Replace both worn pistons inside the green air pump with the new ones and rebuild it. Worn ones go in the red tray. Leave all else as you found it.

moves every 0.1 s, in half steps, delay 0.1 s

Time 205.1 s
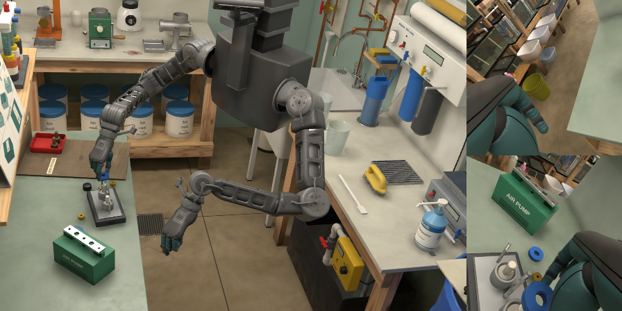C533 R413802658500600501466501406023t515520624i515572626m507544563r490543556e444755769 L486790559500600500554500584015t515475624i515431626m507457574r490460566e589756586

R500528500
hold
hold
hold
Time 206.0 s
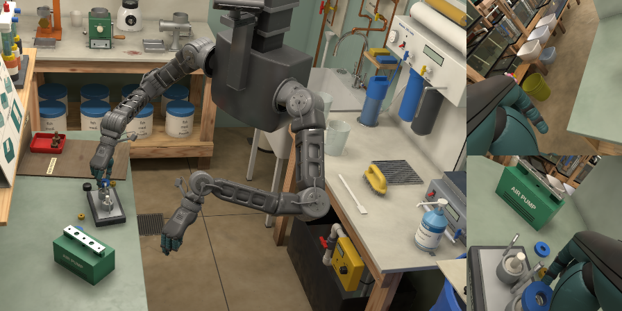C533 R413809658500600500467500406023t515520624i515572626m507544563r490543556e445757768 L486790559500600500554500584015t515475624i515431626m507457574r490460566e589756586

R500510500
R500510500
R500510500
R500510500
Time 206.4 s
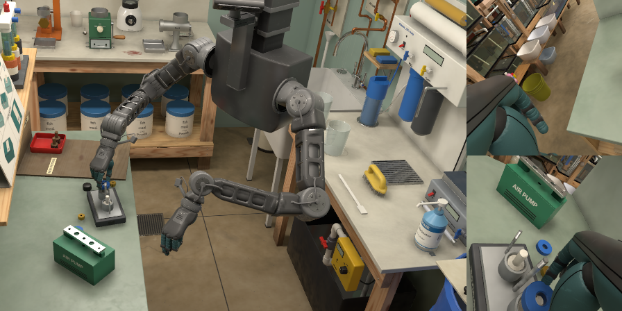C533 R413811658500600500467500406023t515520624i515572626m507544563r490543556e446758768 L486790559500600500554500584015t515475624i515431626m507457574r490460566e589756586

R500512500
R500512500
R500510500
R500510500
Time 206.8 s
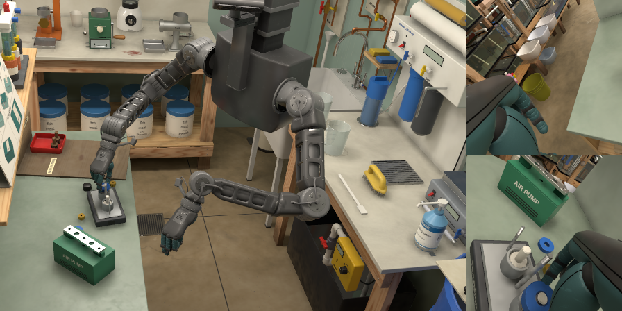C533 R413813658500600500467500406023t515520624i515572626m507544563r490543556e446758768 L486790559500600500554500584015t515475624i515431626m507457574r490460566e589756586

R500510500
R500510500
R500510500
R500508500
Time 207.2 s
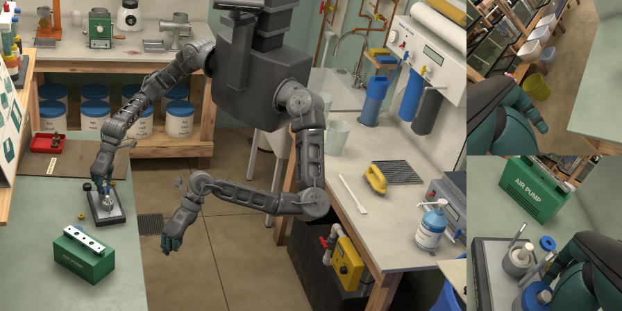C533 R413815658500600500467500406023t515520624i515572626m507544563r490543556e447759767 L486790559500600500554500584015t515475624i515431626m507457574r490460566e589756586

hold
R500500502
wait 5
Rt501508499i501492499
R500502500t500501500i500499500
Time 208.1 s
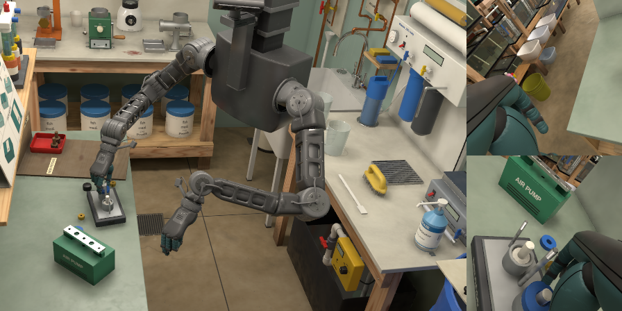C533 R413816658500600500467500406024t516519624i515572626m507544563r490543556e447759767 L486790559500600500554500584015t515475624i515431626m507457574r490460566e589756586

Rt500498500i500502500
Rt500496500i500504500
Rt500494500i500507500m500500502r500499502
Rm500499506r500499505
Rt500498500i500503500m500500506r500499505
